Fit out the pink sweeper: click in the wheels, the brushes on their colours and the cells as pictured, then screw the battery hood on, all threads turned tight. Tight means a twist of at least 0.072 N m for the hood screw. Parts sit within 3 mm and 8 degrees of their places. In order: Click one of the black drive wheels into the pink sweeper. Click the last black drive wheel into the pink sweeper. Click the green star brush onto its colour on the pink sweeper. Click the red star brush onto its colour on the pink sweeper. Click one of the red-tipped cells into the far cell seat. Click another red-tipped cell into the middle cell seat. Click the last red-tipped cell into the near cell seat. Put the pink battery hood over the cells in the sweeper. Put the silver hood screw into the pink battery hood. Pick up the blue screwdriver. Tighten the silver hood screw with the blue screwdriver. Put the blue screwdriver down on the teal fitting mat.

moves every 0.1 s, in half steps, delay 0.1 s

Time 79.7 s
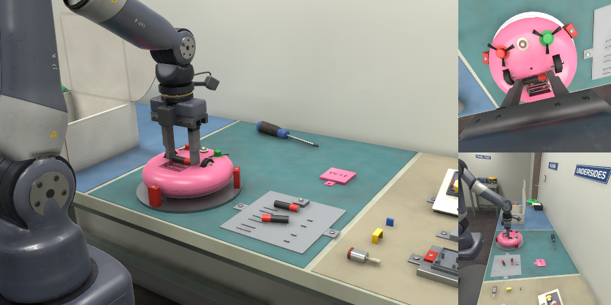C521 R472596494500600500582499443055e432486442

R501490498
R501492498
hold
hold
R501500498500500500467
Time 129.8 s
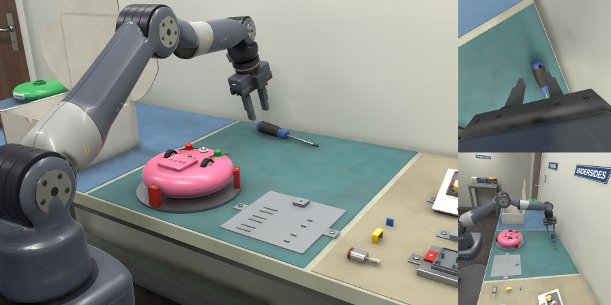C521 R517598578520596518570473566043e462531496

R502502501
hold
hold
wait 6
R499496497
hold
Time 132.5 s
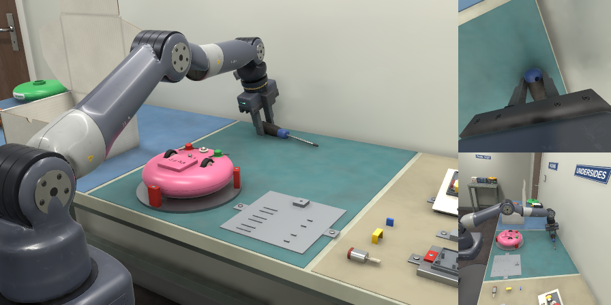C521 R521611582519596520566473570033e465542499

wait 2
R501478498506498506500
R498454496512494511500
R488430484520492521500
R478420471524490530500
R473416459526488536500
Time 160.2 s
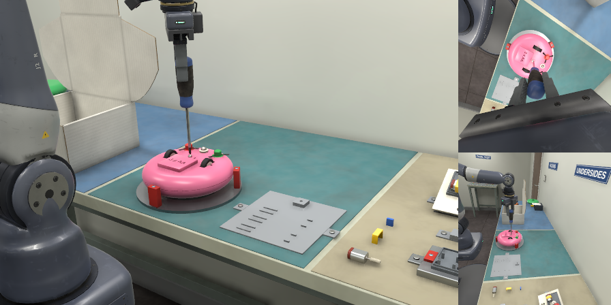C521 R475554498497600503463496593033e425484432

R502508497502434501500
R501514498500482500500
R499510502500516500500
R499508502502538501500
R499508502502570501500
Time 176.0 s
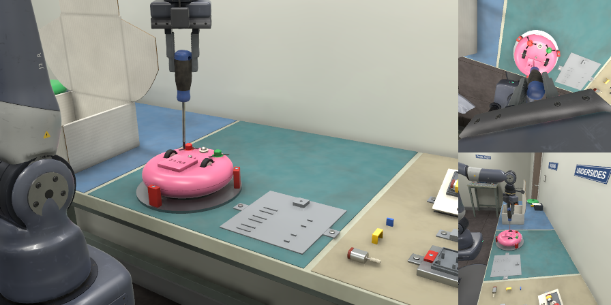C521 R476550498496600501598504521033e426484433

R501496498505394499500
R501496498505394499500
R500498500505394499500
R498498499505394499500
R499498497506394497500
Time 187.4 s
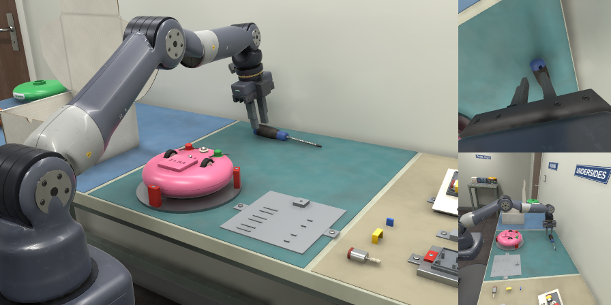C521 R516603571516599505568486572036e463535497

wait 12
R499498497
hold
hold
R499492506501496498493
R499488513500492496500
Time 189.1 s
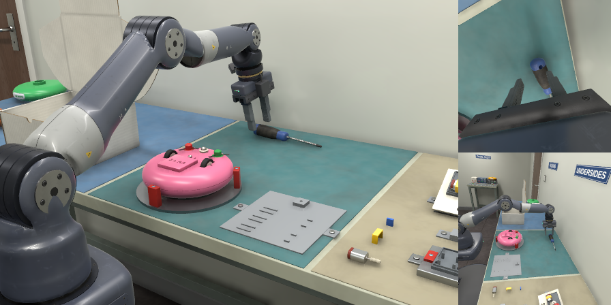C521 R516603571516599505568486572050e463535497

R504506516497486494500
R507530516495484493500
R507538511498488496500
R507530504499494497500
R507522500
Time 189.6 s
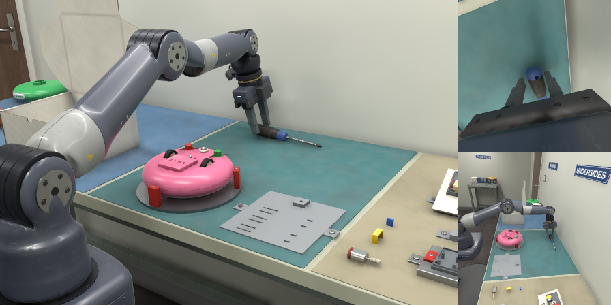C521 R518609576520598504558485580043e464542501

R503514499
R503506499
hold
hold
hold
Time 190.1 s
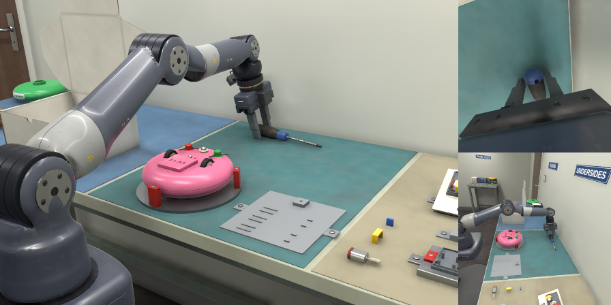C521 R518611576520598504558485580043e464544501

R501500498501498498460
R501500498501498498460
R501500498500500500461
hold
hold
hold
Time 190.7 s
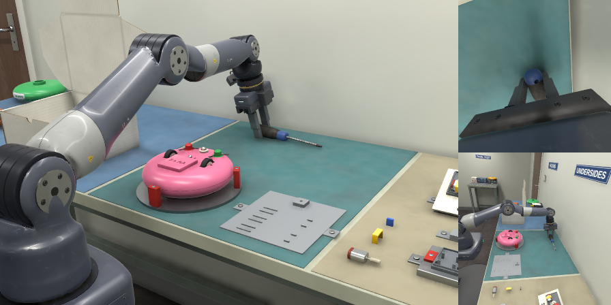C521 R518611576520598504558485580033e464544501

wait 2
R499480497504498505500
R498458496509498512500
R488434489517496523500
R475424479521494531500
R468416468523494536500
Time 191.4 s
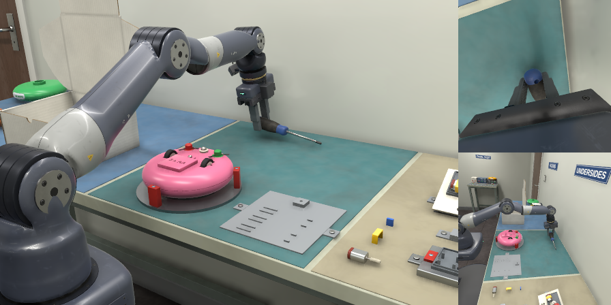C521 R517602575508599514558484580033e466534495

R460420461521494540500
R460426454521494540500
R460430449523494541500
R461434443522496543500
R464438438521496544500
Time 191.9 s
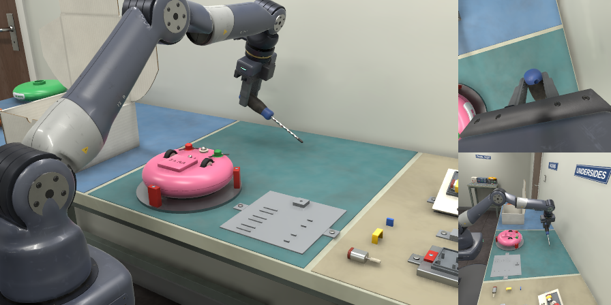C521 R507584565476592532559488580033e467520482

R467442433522496545500
R470448427524496546500
R472456421524496546500
R474464421524496546500
R480474422524498546500
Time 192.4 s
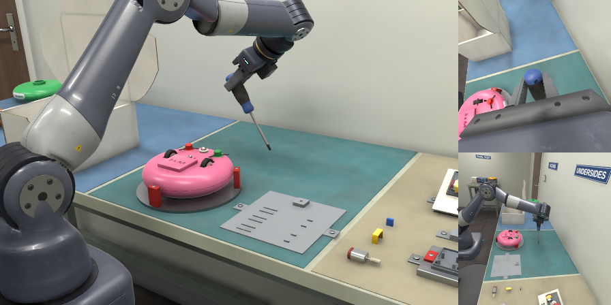C521 R497569545438561549560496580033e471509465

R487484426523498544500
R496498440521498535500
R501510454517498526500
R504516472510500515500
R503518488503500506500
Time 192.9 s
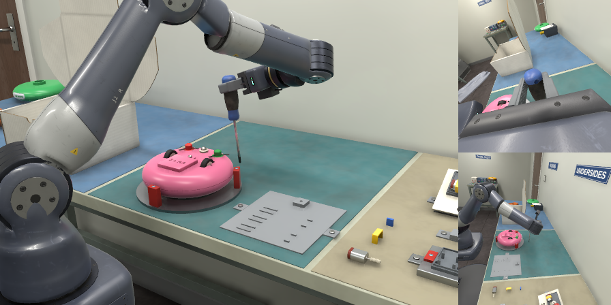C521 R496568529423528558560499580033e477511459

R499512497
hold
hold
R498508499498500499507
R498506499
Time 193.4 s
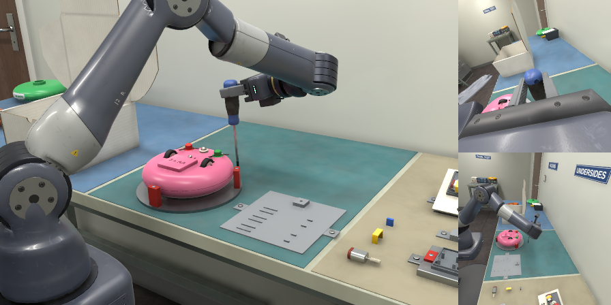C521 R496568529423526558560499580033e478512459

R501504498496500495500
R501504498488500489500
R501506498482500478500
R502508497481500473500
R505508496479500472500
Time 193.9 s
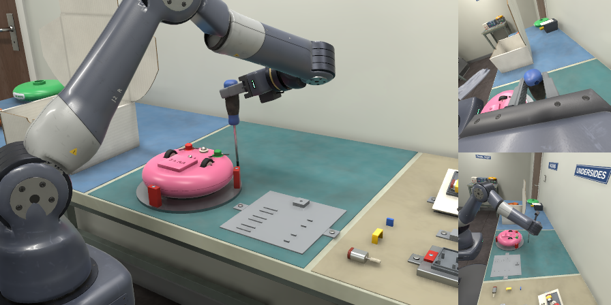C521 R496569528427541555560500580034e474508458

R505510496478500471500
R504510498477500468500
R504512498479500469500
R504512498479500469507
R505510496479500469500
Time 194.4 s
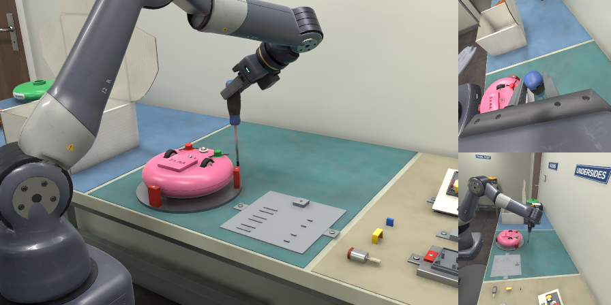C521 R497570528440566545560500580034e468503458

R505512496479500469500
R505510496478500471500
R505510496478500471500
R505510496478500471500
R505510496479500469500
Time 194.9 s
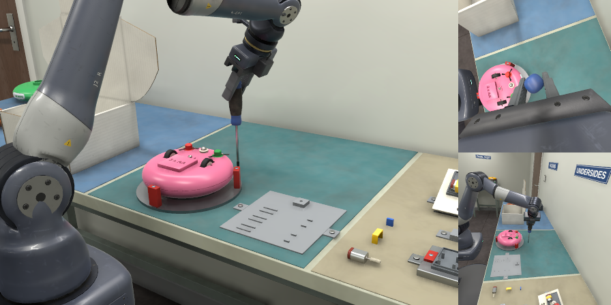C521 R499571527462588528560500580034e459498458

R505508496479500469500
R505508496479500469500
R505508496479500469500
R505508499480500470500
R505506499481500473500
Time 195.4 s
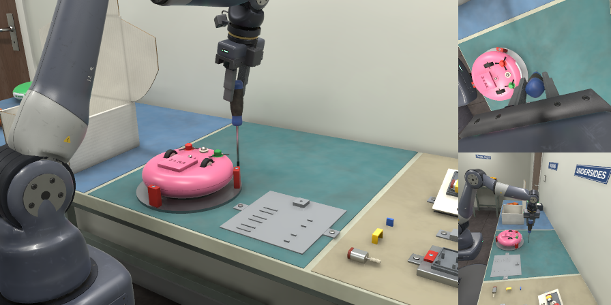C521 R500572525487599509560500580034e452496460

R505506499485500478500
R505504499491500483500
R504504498495500488500
R503502499
R502502501500500496500
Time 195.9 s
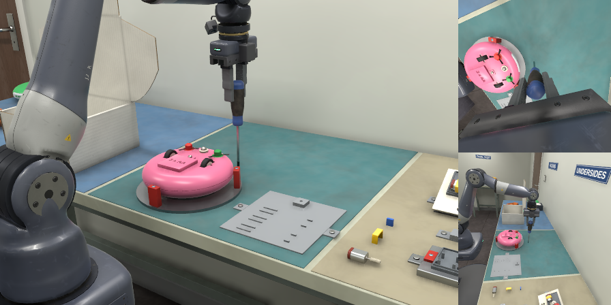C521 R500572525499600500559501580034e449496462

hold
hold
R503502499502500497490
hold
hold
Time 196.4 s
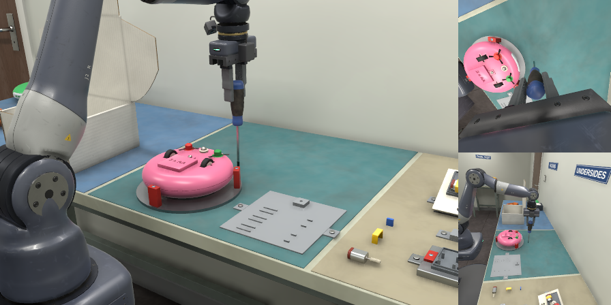C521 R500572525499600500559501580033e449496462

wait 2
R509476508
R524454518501502494500
R545450538497506485500
R565462556492510474500
R577482570490512464500
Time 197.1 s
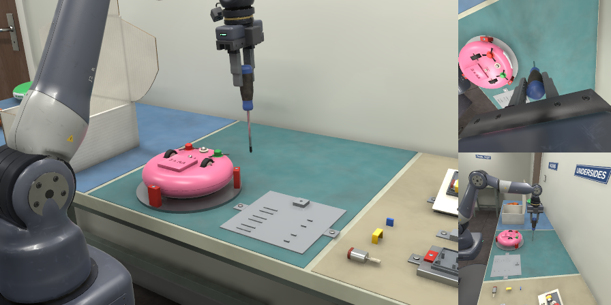C521 R510563533510599497563496578033e453501468

R579502571491514460500
R574524564492514461500
R564542553495512465500
R547552539497508473500
R528552523497506482500
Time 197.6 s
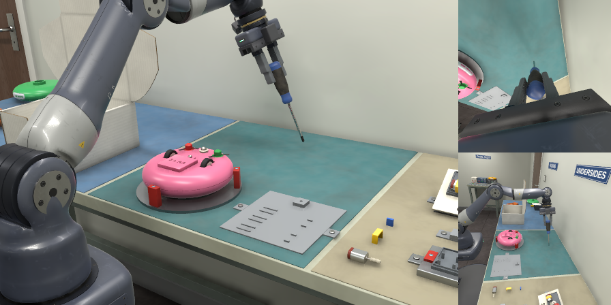C521 R528571549540591487567481571033e459517486

R513540510499502490500
R505530503
R501514498
hold
hold
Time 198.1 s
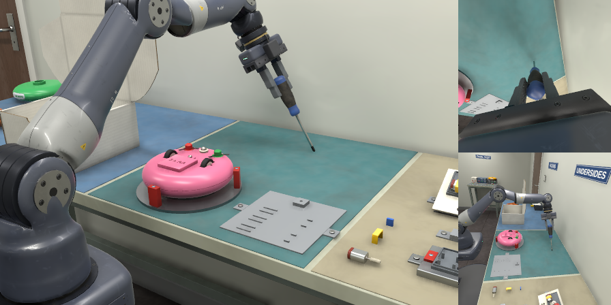C521 R530577551544589486567478571033e459519488

hold
R491512508504500505508
R481520521507498508500
R470532536509496512508
R467542546512496516500
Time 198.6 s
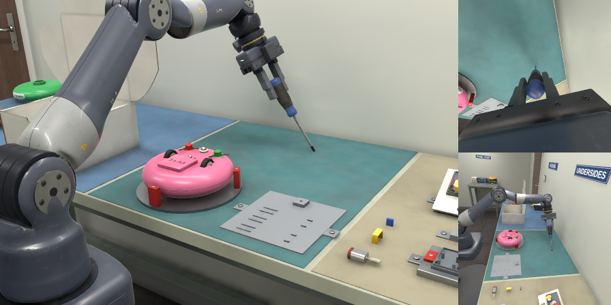C521 R527579554541591489567479571033e459520489

R465550549512496519500
R465554549511496520500
R470558545511496520500
R474564541512496519500
R481566533511498518500
